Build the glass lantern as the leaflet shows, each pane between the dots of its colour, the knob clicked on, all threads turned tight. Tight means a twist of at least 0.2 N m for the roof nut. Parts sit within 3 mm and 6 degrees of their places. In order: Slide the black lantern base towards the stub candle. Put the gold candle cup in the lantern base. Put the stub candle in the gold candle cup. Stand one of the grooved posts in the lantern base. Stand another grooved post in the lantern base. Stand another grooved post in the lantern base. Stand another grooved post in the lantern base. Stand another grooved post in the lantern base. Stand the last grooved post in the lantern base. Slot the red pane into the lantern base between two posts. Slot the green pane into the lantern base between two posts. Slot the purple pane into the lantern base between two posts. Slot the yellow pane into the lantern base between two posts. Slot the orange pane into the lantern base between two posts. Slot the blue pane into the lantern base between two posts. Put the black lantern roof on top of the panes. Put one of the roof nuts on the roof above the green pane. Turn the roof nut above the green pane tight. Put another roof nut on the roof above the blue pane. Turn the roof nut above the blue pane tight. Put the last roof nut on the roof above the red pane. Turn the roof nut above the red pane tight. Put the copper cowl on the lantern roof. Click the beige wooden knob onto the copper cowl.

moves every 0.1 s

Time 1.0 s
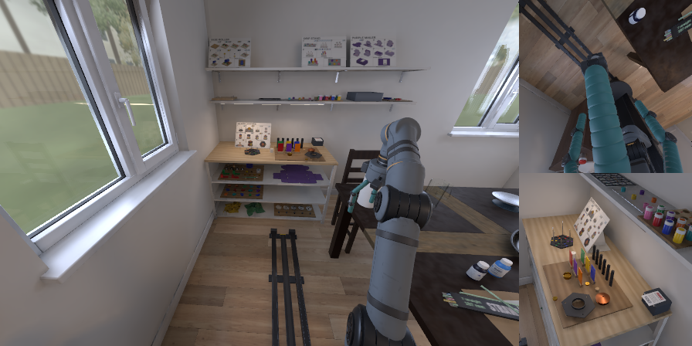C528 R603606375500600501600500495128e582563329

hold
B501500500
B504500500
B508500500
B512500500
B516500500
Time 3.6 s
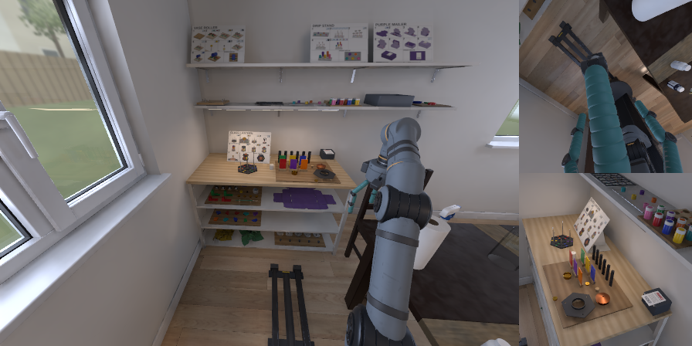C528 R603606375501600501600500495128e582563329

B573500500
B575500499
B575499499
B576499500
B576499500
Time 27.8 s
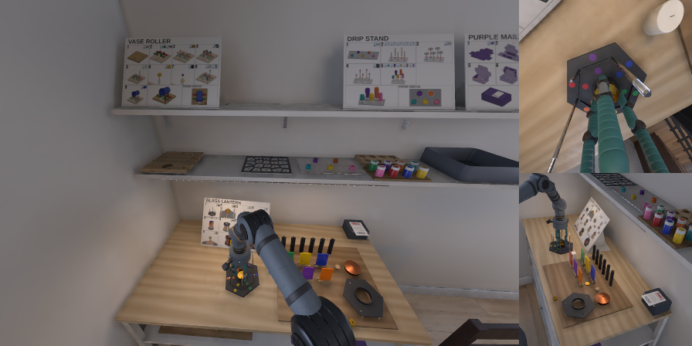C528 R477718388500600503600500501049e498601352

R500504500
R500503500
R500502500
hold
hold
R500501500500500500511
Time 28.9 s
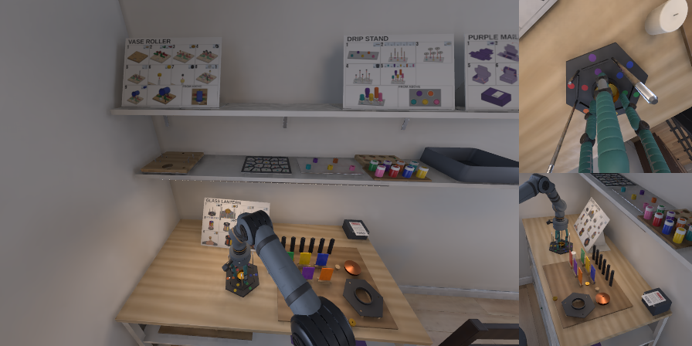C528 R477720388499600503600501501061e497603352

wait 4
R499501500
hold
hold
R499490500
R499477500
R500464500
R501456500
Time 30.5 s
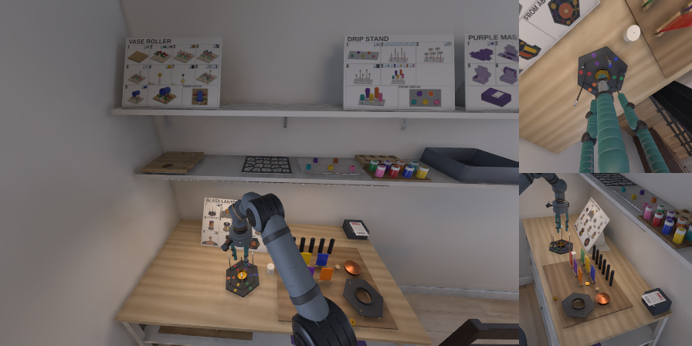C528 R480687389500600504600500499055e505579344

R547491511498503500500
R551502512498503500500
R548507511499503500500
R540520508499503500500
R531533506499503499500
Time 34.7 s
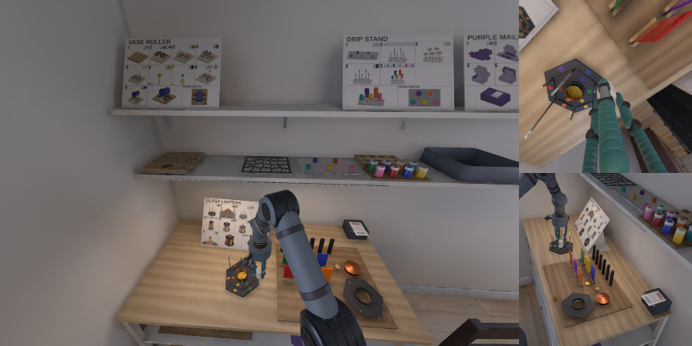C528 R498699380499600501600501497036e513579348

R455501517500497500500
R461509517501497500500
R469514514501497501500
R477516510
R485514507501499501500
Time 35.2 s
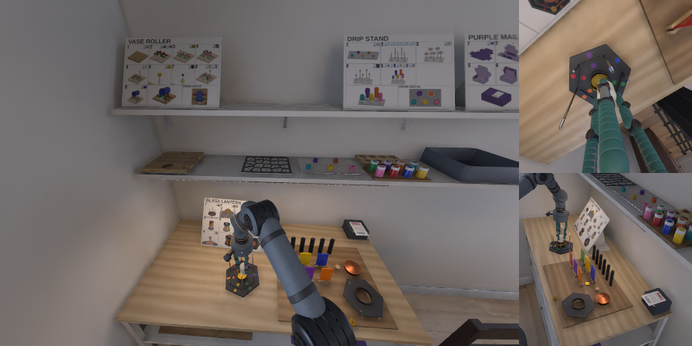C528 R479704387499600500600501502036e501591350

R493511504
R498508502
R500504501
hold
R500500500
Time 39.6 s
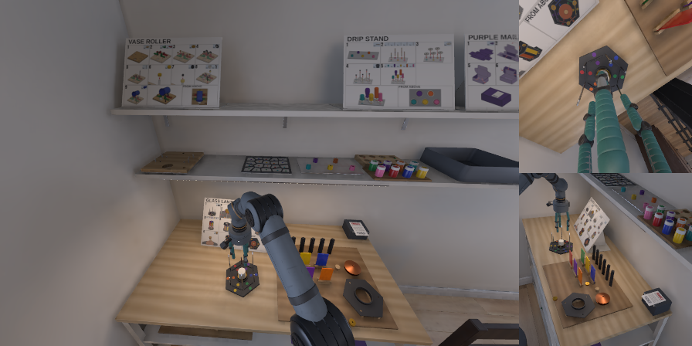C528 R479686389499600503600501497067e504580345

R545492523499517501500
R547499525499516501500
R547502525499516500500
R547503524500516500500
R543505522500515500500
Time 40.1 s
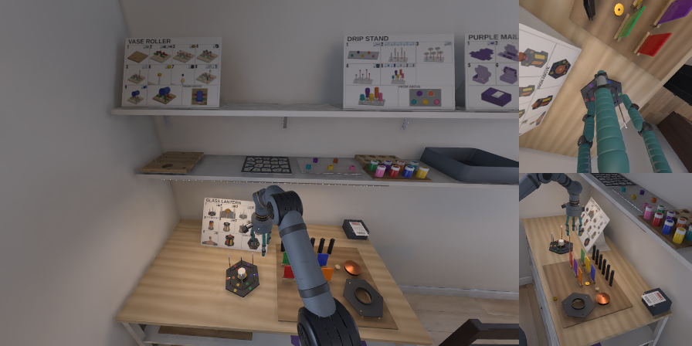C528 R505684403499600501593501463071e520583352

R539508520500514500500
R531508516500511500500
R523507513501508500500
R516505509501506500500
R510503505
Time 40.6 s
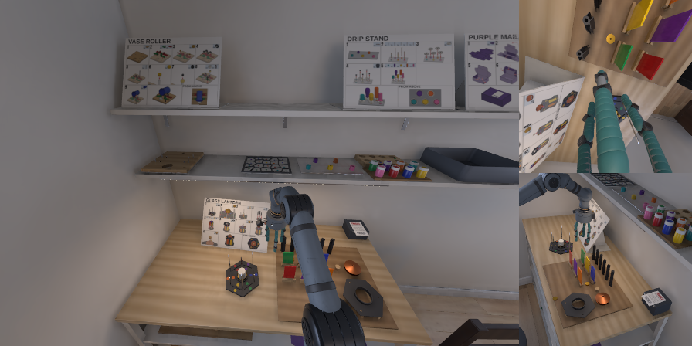C528 R521687411498600501584502446071e530589358

R504501502500501499500
R501500501
hold
hold
hold
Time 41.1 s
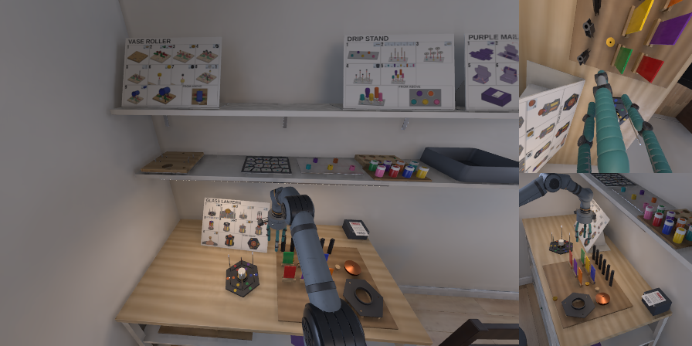C528 R522688412499600501584501445071e530590358

R507504504501501500474
R516508509502501500500
R523512513503501500500
R525513515503501501500
R521514517503501501500
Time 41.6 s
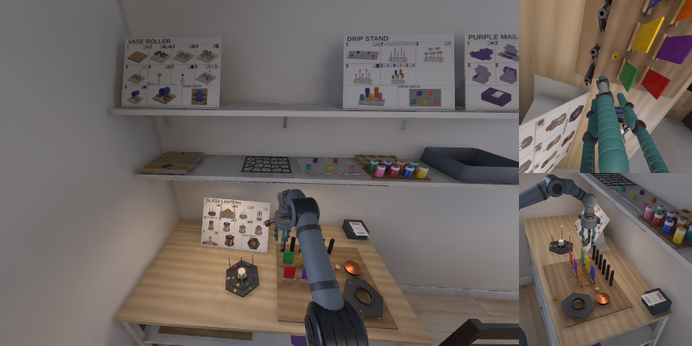C528 R531692417499600504583503444050e536594361

R516515519503500500500
R509516521
R504517522501500500488
R501519517
R500518511
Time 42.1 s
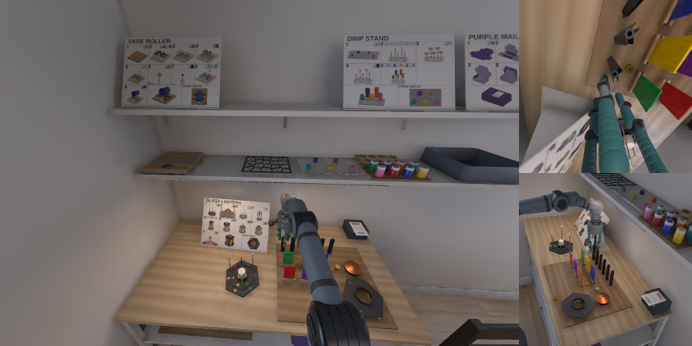C528 R535702427499600506583504444037e539612365

R500515506
R500512502
hold
R499502501
hold
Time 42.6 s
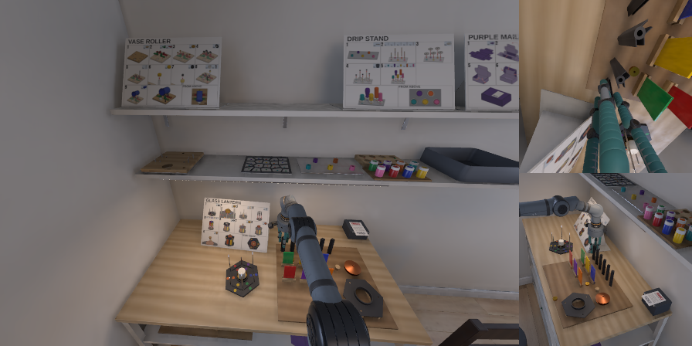C528 R535706428499600507583505444033e539619366

R500500500500500500480
hold
hold
hold
hold
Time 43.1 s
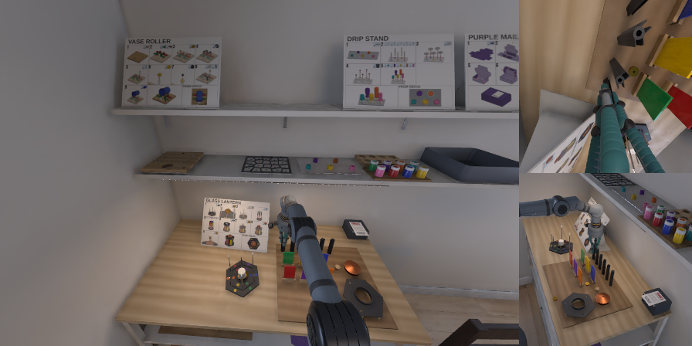C528 R535706428499600507583505444014e539619366

hold
R499499502
R500493502
R500486502
R500479501
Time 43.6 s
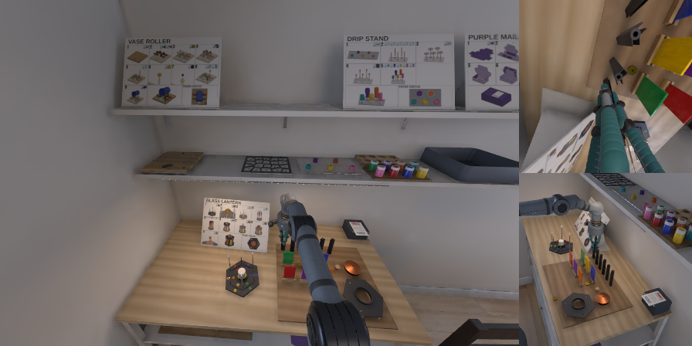C528 R535702428499600506583504444014e539617366

R500477501501500500493
R500484502500500500493
R500493501500500500493
hold
hold
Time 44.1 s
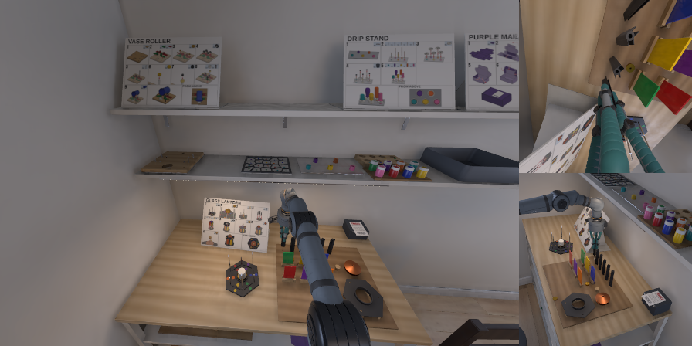C528 R535697428499600507583505444012e539612365

R500500500
hold
hold
hold
R493498492500492499500
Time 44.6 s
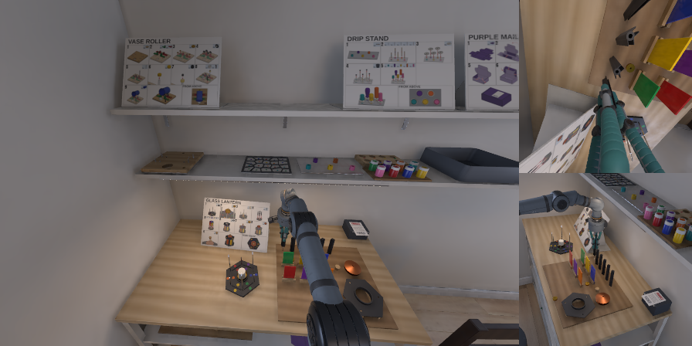C528 R535697428499600507583505444012e539613366

R485496483500484499500
R476493474500476499500
R471492468499469498500
R469492464498466498500
R468493463498466498500
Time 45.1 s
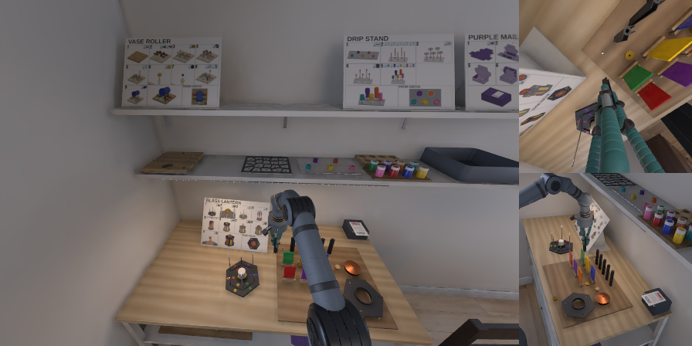C528 R521693413499600507600501495012e532592359

R469493463498466498500
R469492463498466498500
R469492464498465499500
R468493465498465499500
R465493470498466499500
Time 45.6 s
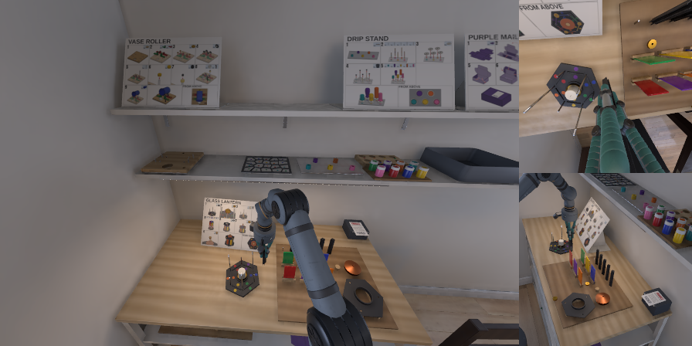C528 R503689393499600505582498557012e522579349

R460493475498466499500
R457495480498466498500
R454496483499465499500
R455497484499466499500
R456497485499466500500
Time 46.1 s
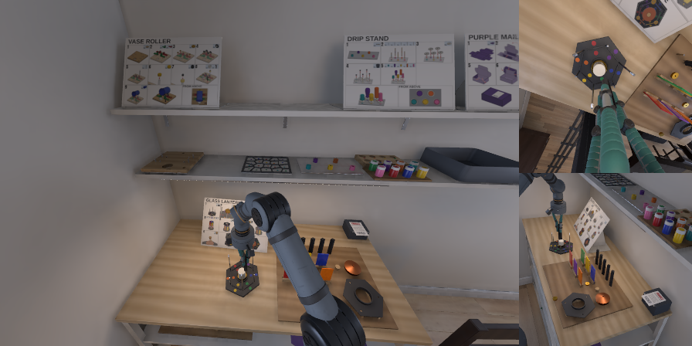C528 R479687383499600503530498595012e508578343

R459497486499469500500
R465498487499473500500
R472499490500479500500
R479501493500484501500
R489504496500491501500
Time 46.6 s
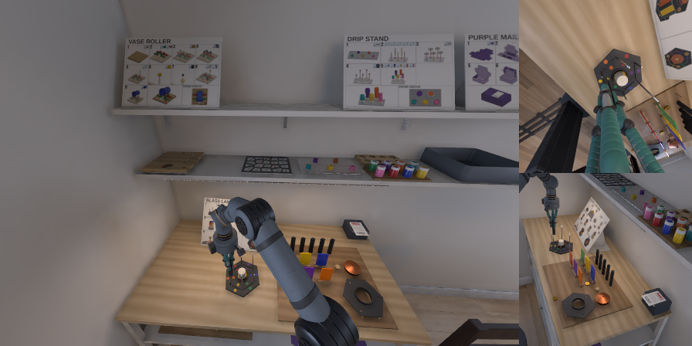C528 R465686378499600501490498600012e497581339

R496506499
R499505500500499500500
hold
hold
hold
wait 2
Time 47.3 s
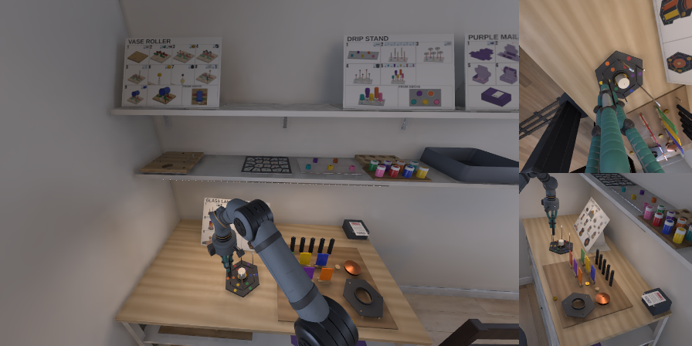C528 R463688377499600502487498599012e496582339

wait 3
R500501500
R500503500
R499504500
R499505500499500500500
R499505500
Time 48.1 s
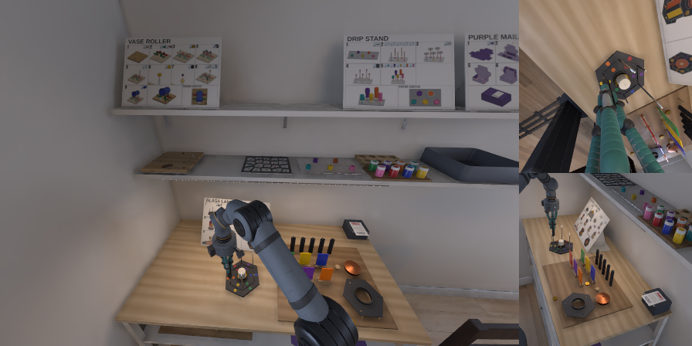C528 R463690377499600501487499599012e495584340

R500505500
R500504500
R500503500
R500503500
hold
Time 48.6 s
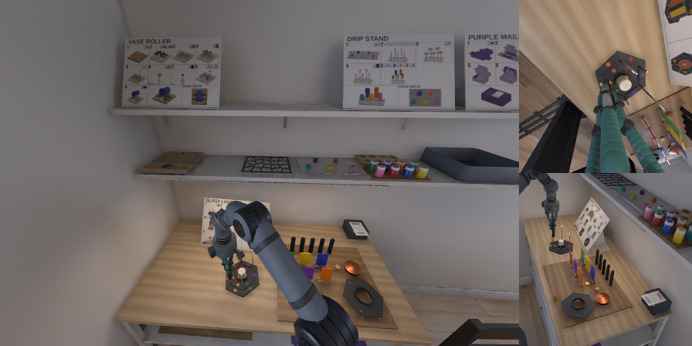C528 R463692377499600501487499599012e495585341

R500500500
hold
hold
R500508500
R500517500
R500524500
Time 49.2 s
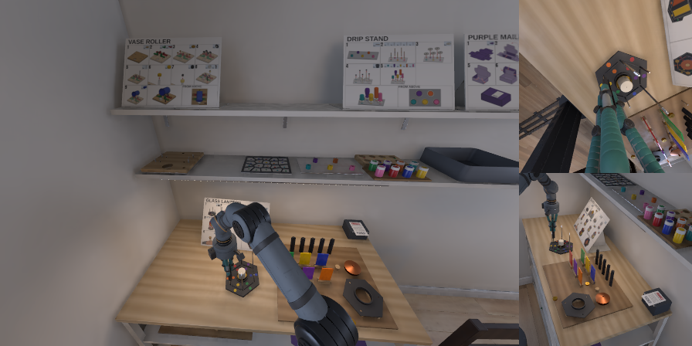C528 R463696377499600500487499599012e494587342

R500524500
R500519500
R500513500
R500508500
R500506500
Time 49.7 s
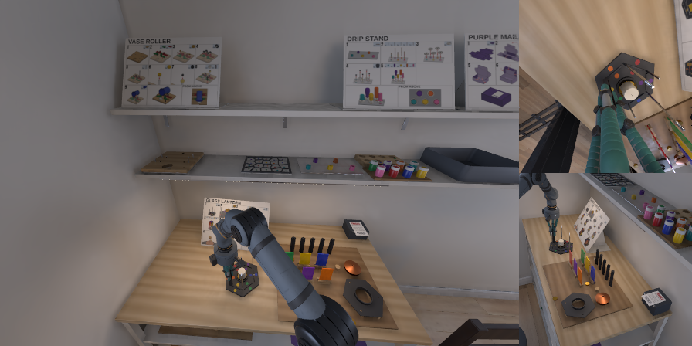C528 R463705377499600500487499599012e492593344

R500503500
R500501500
hold
hold
R500501500500500500512
hold
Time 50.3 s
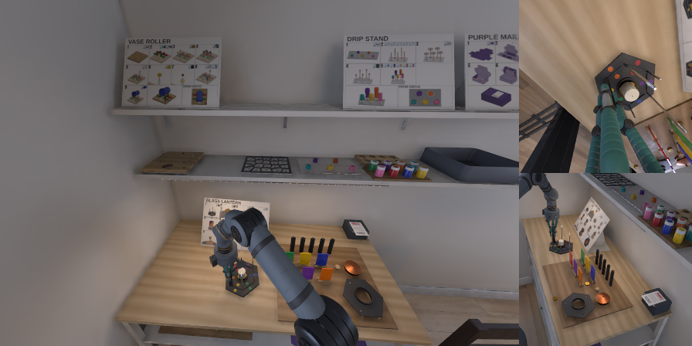C528 R463706377499600501487499599015e492594344

hold
hold
hold
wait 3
R500489500
R500476500
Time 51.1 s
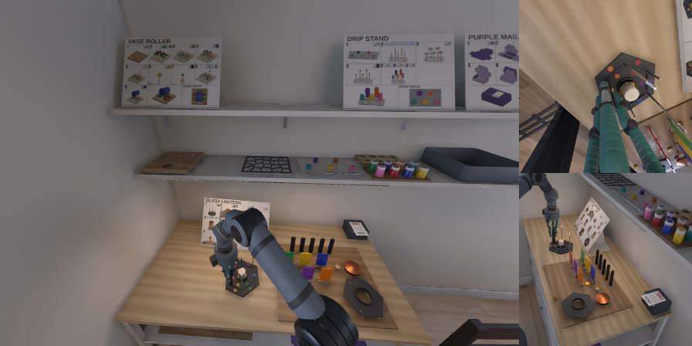C528 R463704377499600501487499599024e493592343

R501463500
R503457501500501500520
R515462507
R530471514499502499500
R541484519499504499500
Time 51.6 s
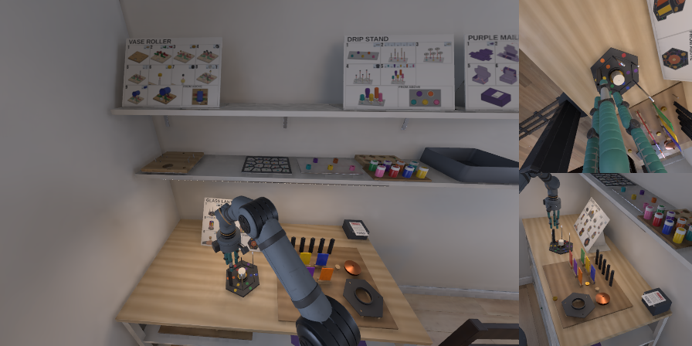C528 R470685380499600501489499599036e501580341

R546493522500504500500
R547498522500503500500
R547500521500503500500
R546501521500504500500
R547501522500504500500
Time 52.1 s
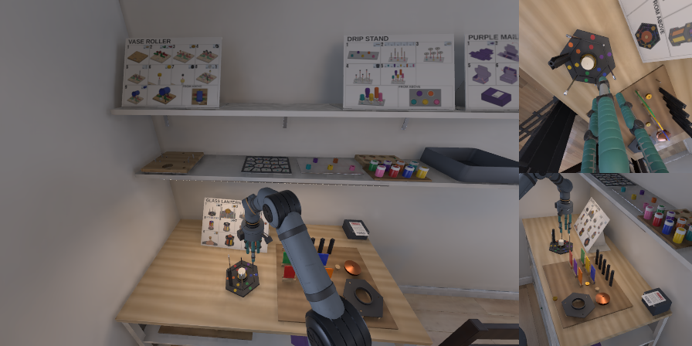C528 R495683392499600501496499600044e517578347

R546502522500503500500
R546504521500503500500
R546505521500503499500
R545506521500503499500
R541506519500503500500
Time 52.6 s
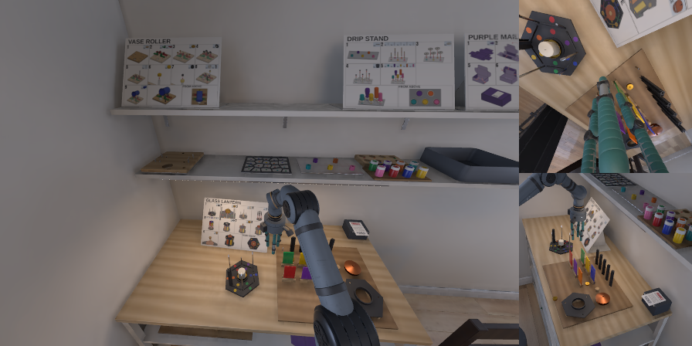C528 R520685404499600501501499600044e532583354

R537506517500503500500
R529505514501503500500
R523503511
R515502508
R509501505500501500500
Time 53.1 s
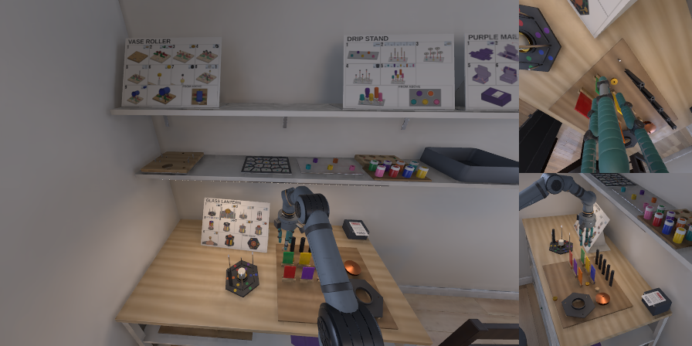C528 R535688411499600501505499600044e541588358

R504501502
hold
hold
hold
hold
R508504504501500499500
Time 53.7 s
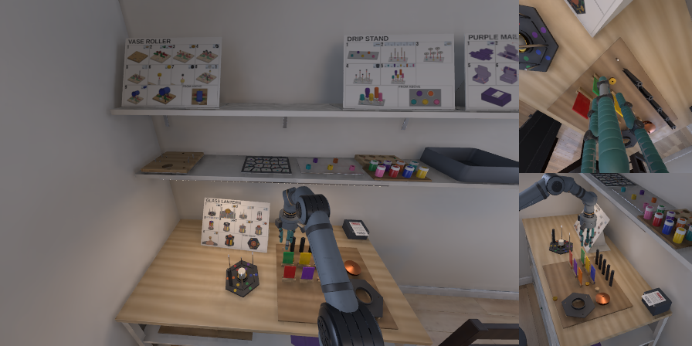C528 R536688411499600501506499600044e542589358

R516508508502500499500
R523512512502500500500
R525514514502500500500
R521515517502500500500
R515515519502500499500
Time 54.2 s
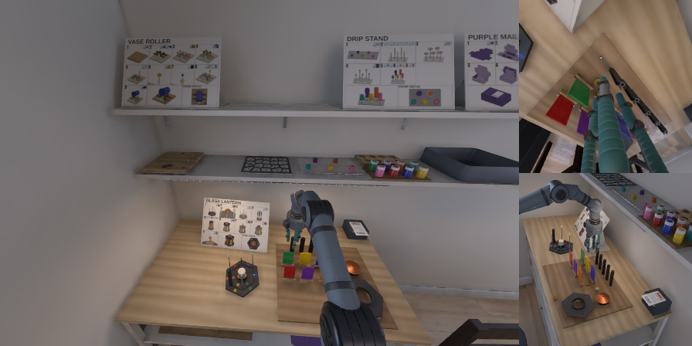C528 R547695419500600504506496600044e548597362

R508516521
R503517522501500500488
R501519517
R501519511
R500515506
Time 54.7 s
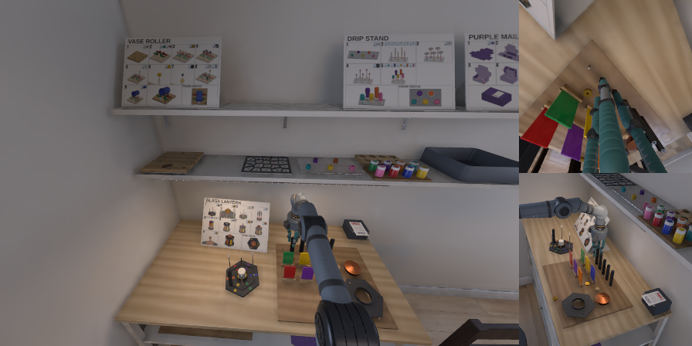C528 R549703427500600504506496600033e548618366

R500511502
R500506501
R500502501
hold
R500500500500500500479
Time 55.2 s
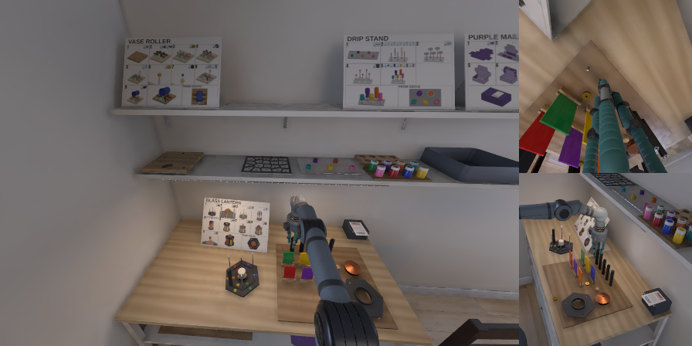C528 R549706427500600505506495600032e548621366

R500500500
hold
hold
hold
hold
R500499501
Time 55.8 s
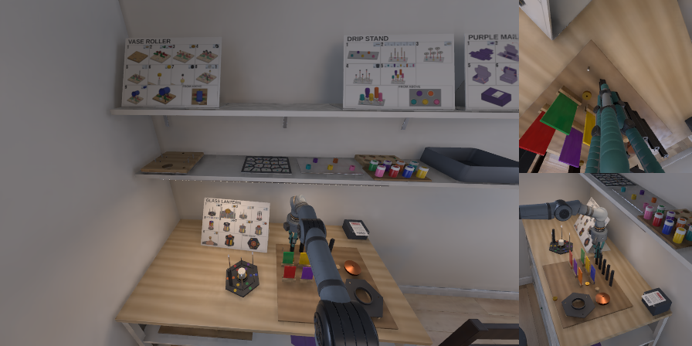C528 R549706427500600505506495600014e548621366

R500493501
R500486501
R500480501
R500478501501500500493
R500484501501500500493
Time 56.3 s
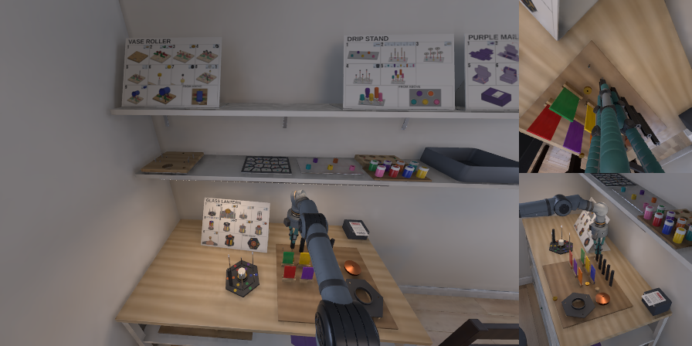C528 R549698427500600505506495600013e548614366

R500493501500500500493
hold
hold
R500500500
hold
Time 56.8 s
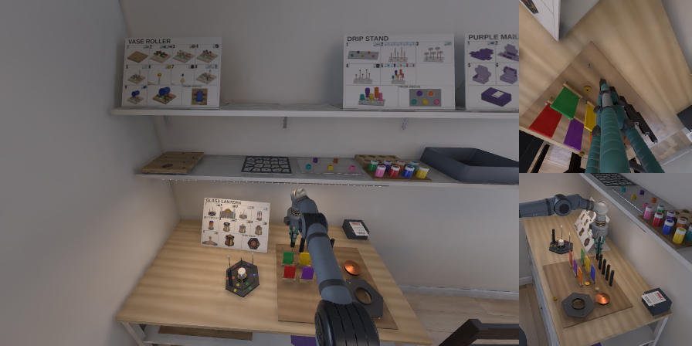C528 R549697427500600505506495600012e548614366

hold
hold
R488498496500496500500
R476496491500492500500
R463493487500487499500
R456492483500484499500
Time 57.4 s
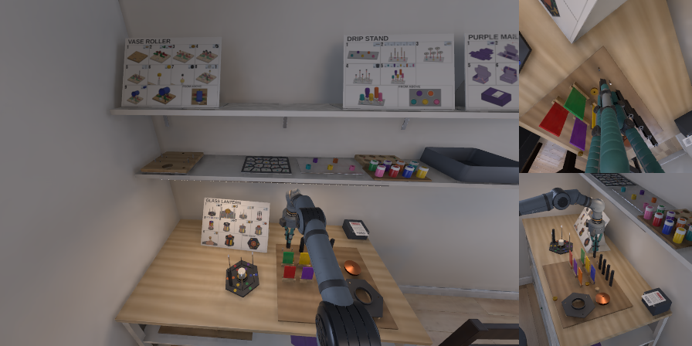C528 R542696425500600505498495600012e543606364

R452491481499482499500
R452489481498482500500
R452485482498481500500
R453480483499481499500
R456473483499481499500
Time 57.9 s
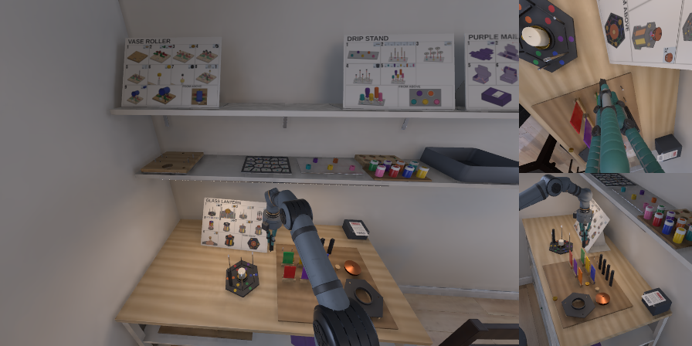C528 R514688414500600504461496592012e528594359

R459468484499482500500
R462465486499482500500
R463465486499482500500
R459471485499481500500
R455478483499481499500
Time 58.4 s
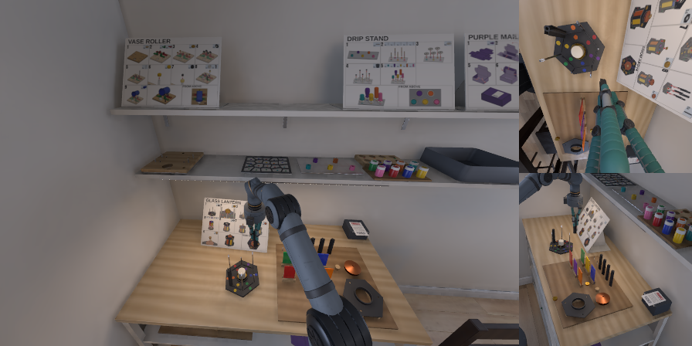C528 R492671406499600503431497572012e516585351

R452487482499481499500
R451493482499482500500
R455497484499484500500
R460498486499485500500
R469499489500488500500
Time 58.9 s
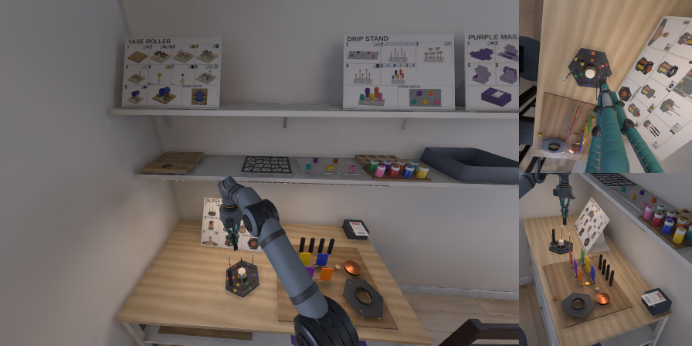C528 R469667398500600502413499549012e499588347

R477502492500492501500
R487504495500495501500
R496506498
R500505500
hold
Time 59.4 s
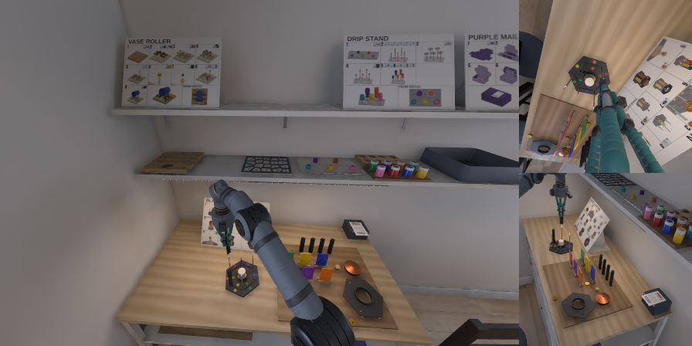C528 R461668394499600502408499539012e495590346

hold
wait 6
R500501500
R500503500500500499500
R500504499
R500504500
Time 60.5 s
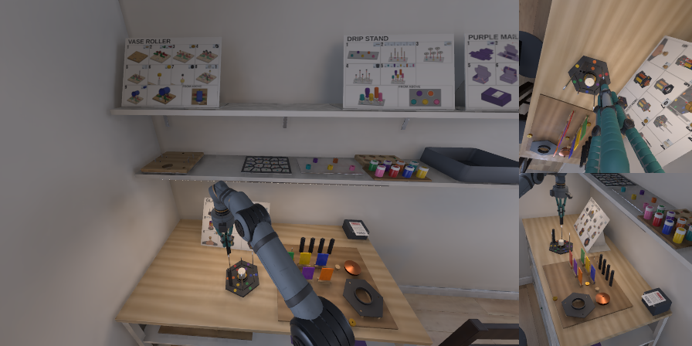C528 R461670394500600501408499539012e495591346

R500504500
R500504500
R500504500
R500503500
R500502500
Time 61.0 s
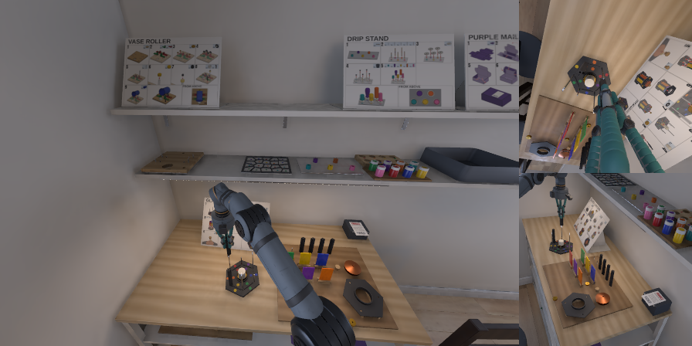C528 R461672394500600501408499539012e495592346

hold
hold
hold
R500510500
R500520500
R500530500
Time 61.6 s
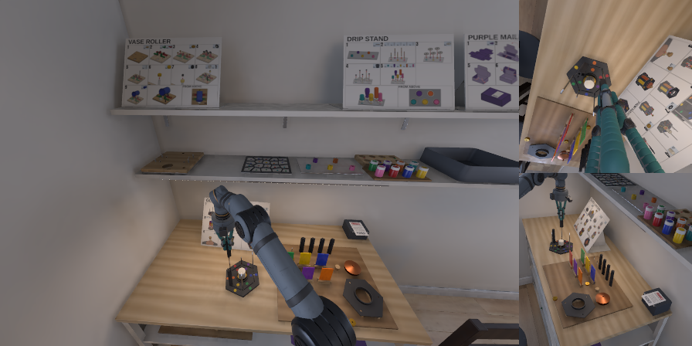C528 R461675394500600501408499539012e495593347

R500535501
R500538501
R500538500501499500500
R500536500
R501532500
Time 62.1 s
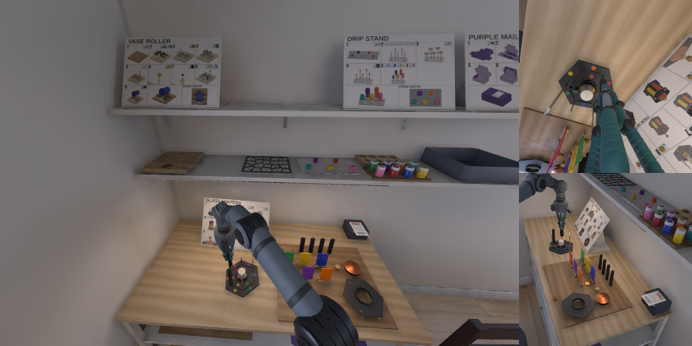C528 R461694394500600502407500538012e494603349

R501524500
R500516500e501515502
R500510500e501511501
R500507500
R500504500
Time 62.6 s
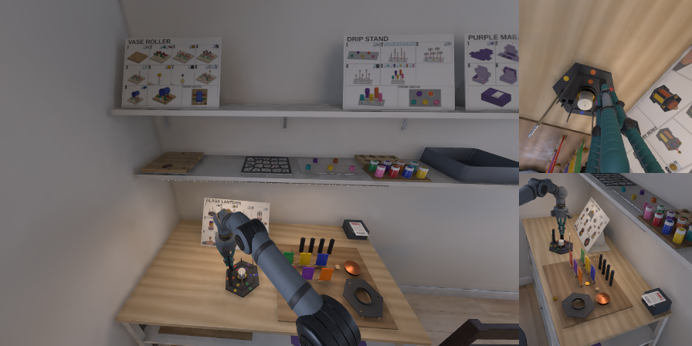C528 R461705395500600502407499538012e493610350

hold
hold
hold
R500499500500500500512
hold
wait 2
